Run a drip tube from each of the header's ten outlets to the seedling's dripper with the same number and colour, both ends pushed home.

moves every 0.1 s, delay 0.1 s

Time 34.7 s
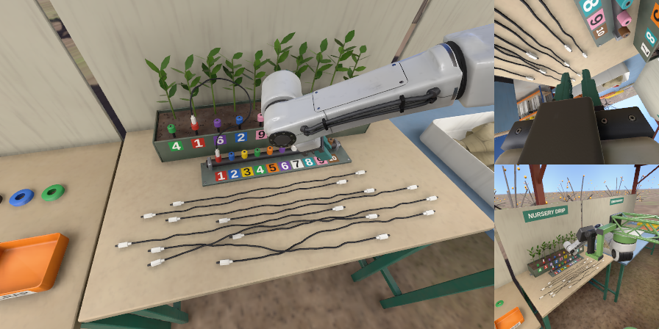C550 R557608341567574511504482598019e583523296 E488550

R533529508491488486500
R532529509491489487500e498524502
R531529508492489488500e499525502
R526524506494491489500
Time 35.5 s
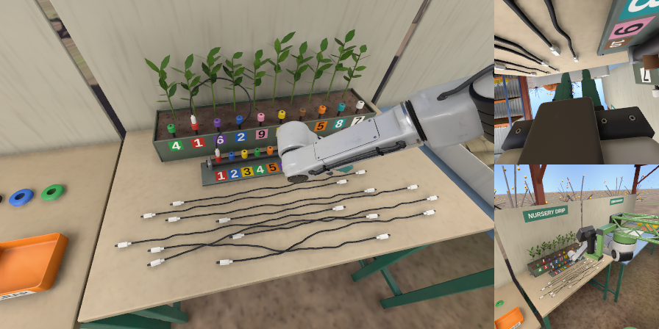C550 R574624346580558515481500598019e581536298 E488550

hold
hold
R509503501
R519507503500499500500
R529511504e520512492
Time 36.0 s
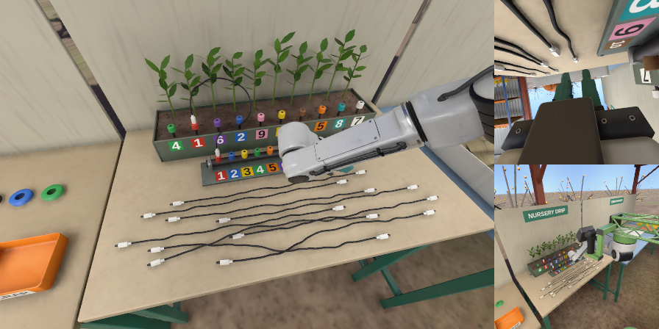C550 R578625346580558516481500598019e583537297 E488550

R532513505500499500500e523517490
R529514505500499500500e520519490
R522514504e517521490
R513513502501499500500
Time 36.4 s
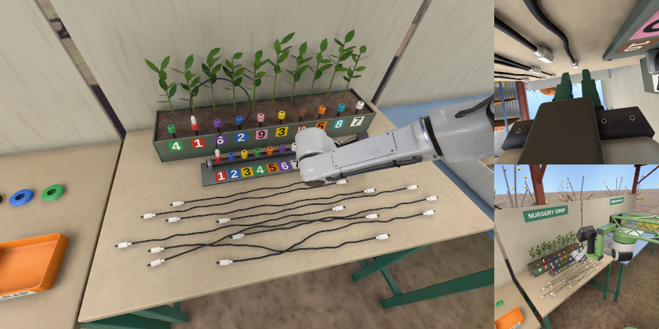C550 R589632348580558516480500598019e591545293 E488550

R507510501
R502505501
hold
hold
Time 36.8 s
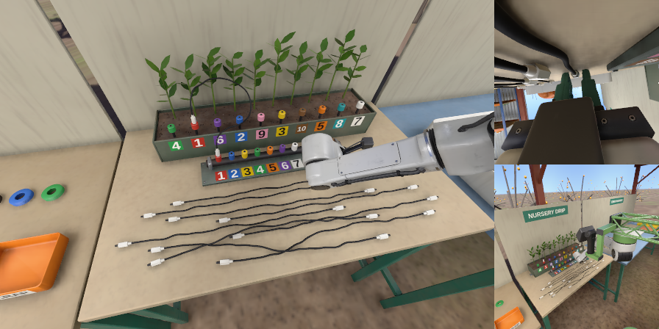C550 R591634349580557517479500598019e592547292 E488550

R500500500500500500481
hold
hold
hold
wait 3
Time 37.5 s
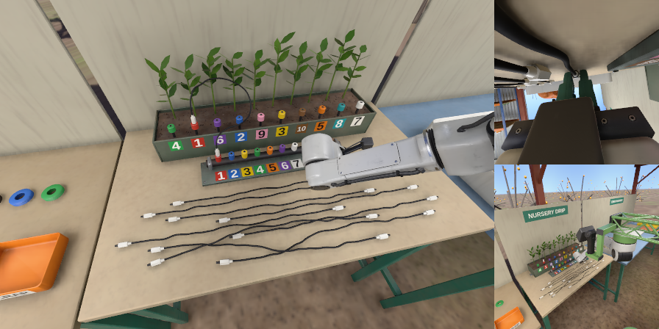C550 R591634349580557517479500598011e592547292 E488550

R500495500
R500490499500501501500
R499482499502503504500
R499478498504505506500
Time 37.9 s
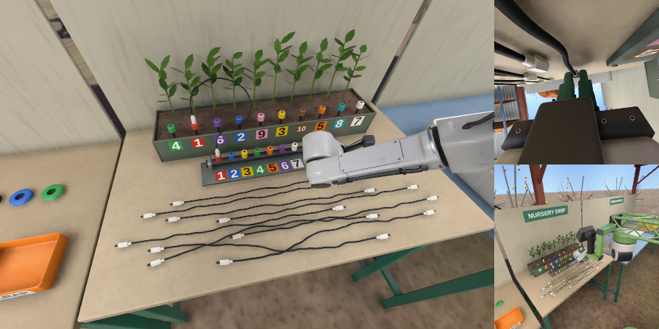C550 R591630349579559517481498598011e594544291 E488550

R499476498507508509500
R498477497508511512500
R497477497509512514500
R497477497509512514500e520483488
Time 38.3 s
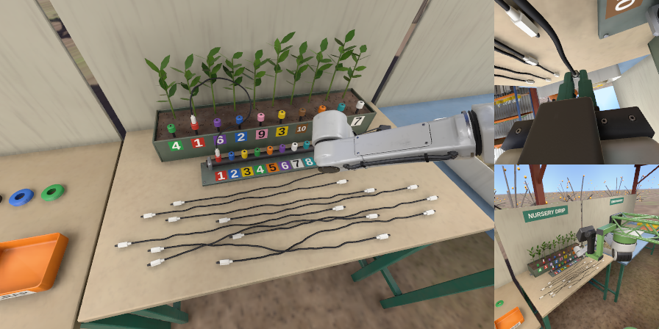C550 R590620348571570513496485599011e602538287 E488550

R498477497509512514500e520484487
R497477498509512514500
R497478498509512514500
R497478497508511514500
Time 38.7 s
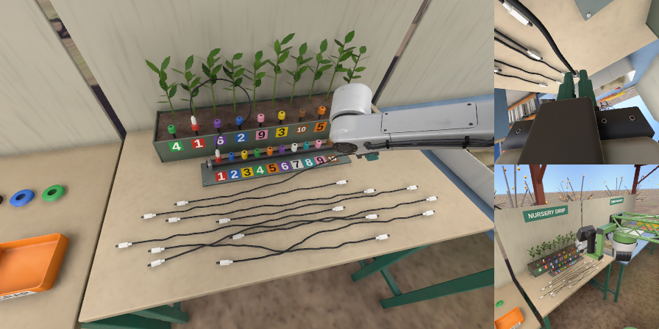C550 R588612347557581512517474595011e611533282 E488550

R497478498509511513500
R495478499509512513500
R491480500509512514500
R488482501509512514500
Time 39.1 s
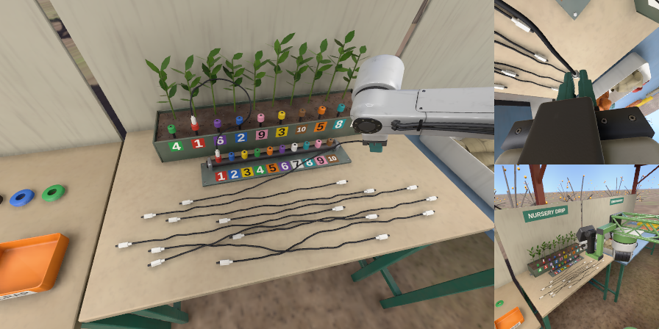C550 R585602346540590516541467585011e618532275 E488550

R485485502509512514500
R482486503509511514500e508502492
R483487504509511514500
R484489505509512514500
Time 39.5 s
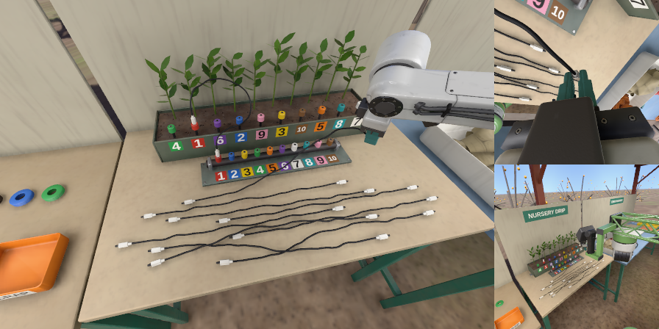C550 R579596347527594521559466574011e621532272 E488550

R486498507509512514500
R489506510509511514500
R491514514509511514500
R493519516509512514500
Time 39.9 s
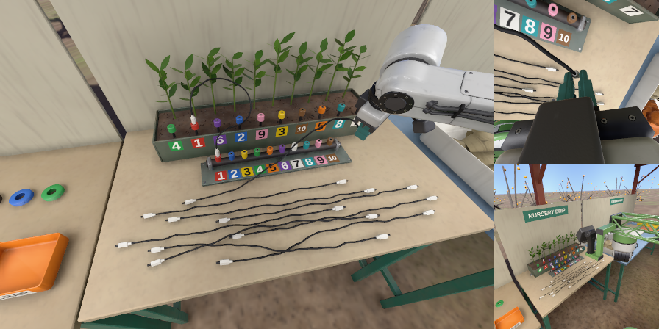C550 R574599352510594531579473556011e623541269 E488550

R495523517509512514500
R495523516510511514500e501532490
R495522516510511513500
R495521516509512513500
